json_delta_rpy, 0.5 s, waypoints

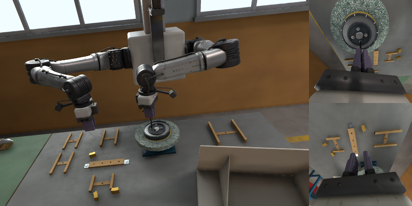R 450 -350 181, 0 0 -100, -100 0 0, 19. L 432 -103 181, 0 -1 -100, 91 -42 1, 5. Base. Camera 1127 -141 627, -87 8 -49, 14 99 -9

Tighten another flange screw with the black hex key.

{"right": {"position": {"x": -0.1, "y": 0.2, "z": -0.3}}, "left": {"position": {"x": -0.4, "y": 1.8, "z": -1.1}, "rotation": {"roll": 0.1, "pitch": 0.5, "yaw": -67.7}, "grip": 0.00}, "base": {"forward": 0.0, "left": 0.1, "turn_left": 0.0}}
